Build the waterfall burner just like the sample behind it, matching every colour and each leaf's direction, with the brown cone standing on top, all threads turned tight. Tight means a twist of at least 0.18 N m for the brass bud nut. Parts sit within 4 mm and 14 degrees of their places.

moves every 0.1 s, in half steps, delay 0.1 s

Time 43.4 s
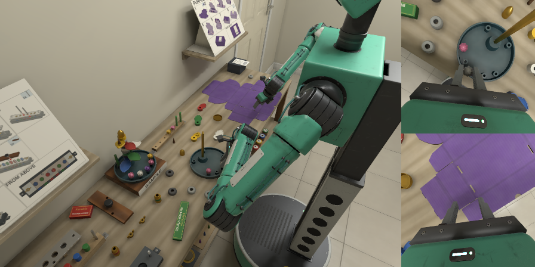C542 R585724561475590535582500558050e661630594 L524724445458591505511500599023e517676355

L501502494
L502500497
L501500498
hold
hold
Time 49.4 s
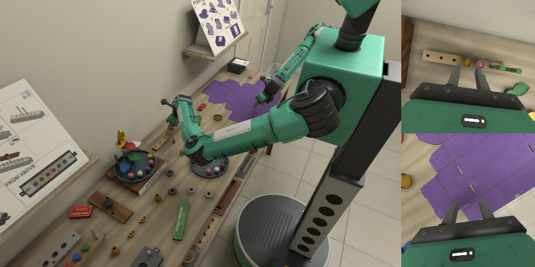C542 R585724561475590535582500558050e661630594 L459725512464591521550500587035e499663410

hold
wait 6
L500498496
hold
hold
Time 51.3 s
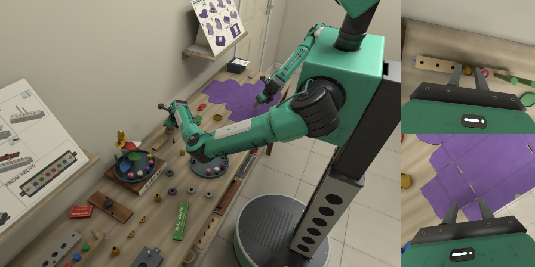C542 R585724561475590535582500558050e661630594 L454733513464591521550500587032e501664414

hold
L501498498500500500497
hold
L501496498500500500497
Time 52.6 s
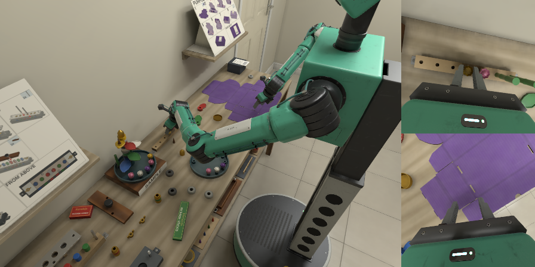C542 R585724561475590535582500558050e661630594 L454734513464591521550500587023e502665414

L501452498
L507444495
L539452486
L572472475
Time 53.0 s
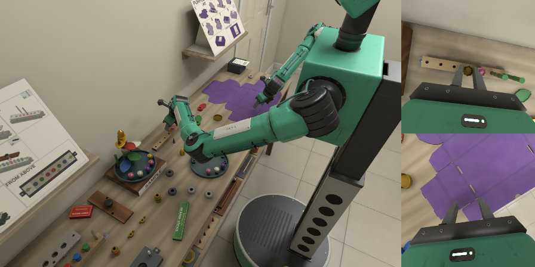C542 R585724561475590535582500558050e661630594 L455725513463591521550500587023e499662412

L593488469
L600496468
L603502467
L601504466
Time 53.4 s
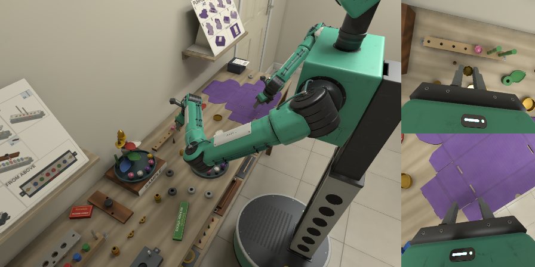C542 R585724561475590535582500558050e661630594 L473721507463591521550500587023e500666403

L599504465
L598502463
L597502457e523530469
L592504450
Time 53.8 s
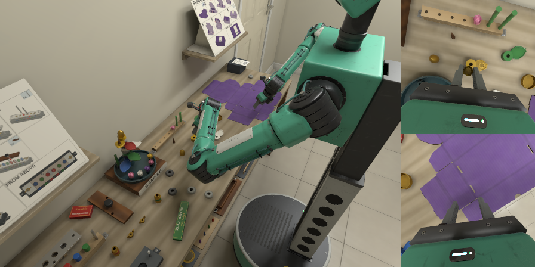C542 R585724561475590535582500558050e661630594 L495722500463591521550500587023e503671396

L588506440
L582506435
L578506430
L572506429
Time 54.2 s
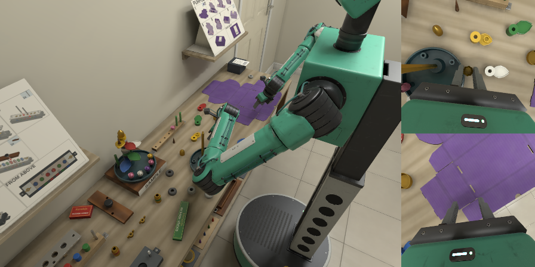C542 R585724561475590535582500558050e661630594 L514723487463591521550500587023e508677386

L559506435
L549504445
L538504460
L527502470
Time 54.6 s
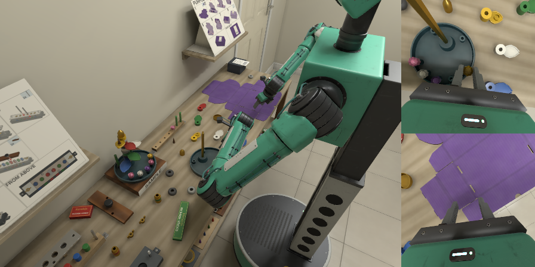C542 R585724561475590535582500558050e661630594 L528724474464591521550499587023e512679376

L518502478
L514500485
L508500491
L504500493
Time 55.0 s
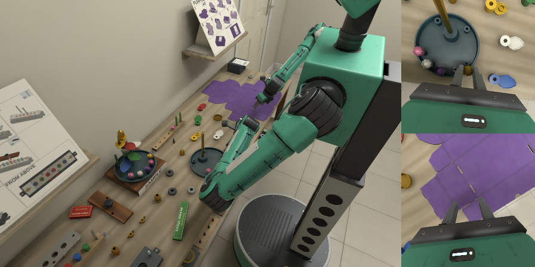C542 R585724561475590535582500558050e661630594 L532725469464591521550500587023e513680373

hold
hold
hold
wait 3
L489502503
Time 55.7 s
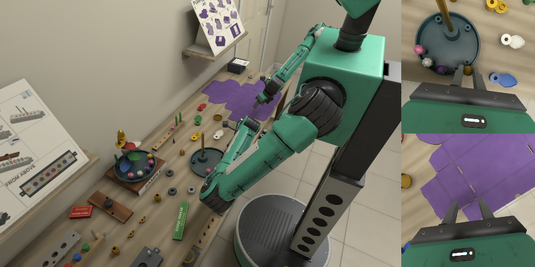C542 R585724561475590535582500558050e661630594 L533725468464591521550500587023e514680372

L478508506
L475512506
L480512507
L489512503
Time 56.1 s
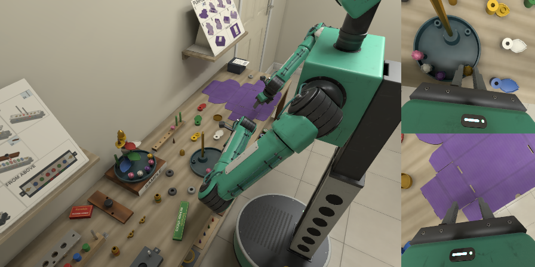C542 R585724561475590535582500558050e661630594 L529727470464591521550500587023e513679373

L497514501
L501516498
L501516498
L501518498
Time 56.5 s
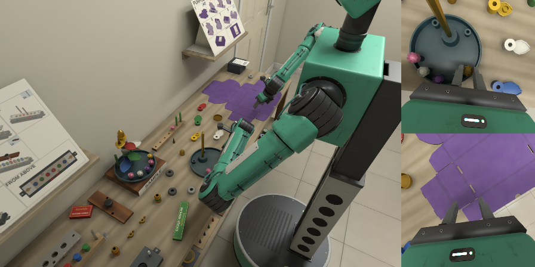C542 R585724561475590535582500558050e661630594 L528731471464591521550500587023e513679373

L499516497
L499508497
L502502497
hold
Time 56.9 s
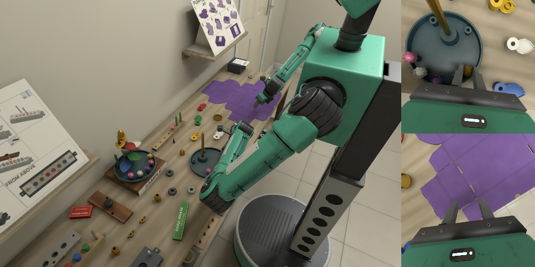C542 R585724561475590535582500558050e661630594 L527733471464591521550500587023e514680372

hold
hold
L502502497500500500506
hold
hold
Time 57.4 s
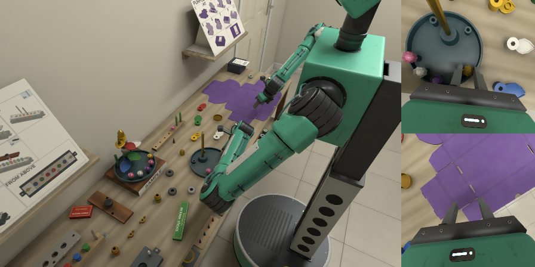C542 R585724561475590535582500558050e661630594 L528734471463591521550500587029e514680372

hold
L501490498
L501476498
L492468514500502500504
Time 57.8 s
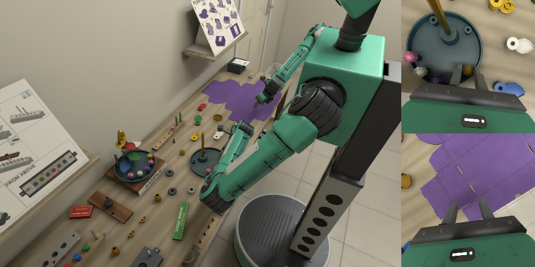C542 R585724561475590535582500558050e661630594 L528732471463591521550500587029e514680372

L476472541500504500500
L459484566500506500503
L446498580500508500500e485494561
L435504580500508500500
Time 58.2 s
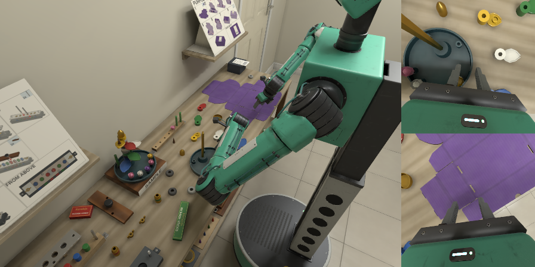C542 R585724561475590535582500558050e661630594 L521728481464591522553500585036e510678380

L424502574500508500500
L417498567502508501500
L413496561502508501500
L411494557503508499500
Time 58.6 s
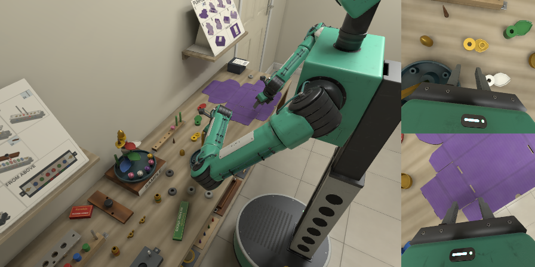C542 R585724561475590535582500558050e661630594 L504729498466591524558500582036e506675392

L409492553501508498500
L407490548500508500500
L405486544502508501500
L412484539502508501500
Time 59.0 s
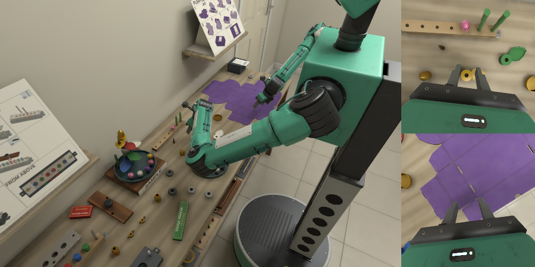C542 R585724561475590535582500558050e661630594 L483728510468591526563500578036e501668402

L426486531502506501500
L442490524502504501500
L456492516
L470492512500502500500
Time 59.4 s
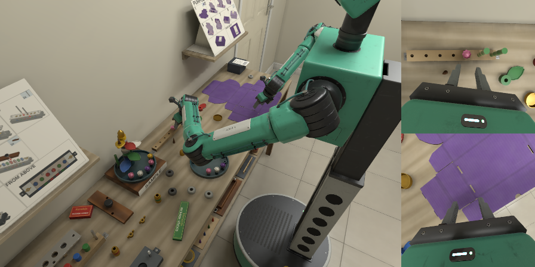C542 R585724561475590535582500558050e661630594 L468726517469591528566500575036e499663409

L480494507500502500500
L487496502
L493498500
hold
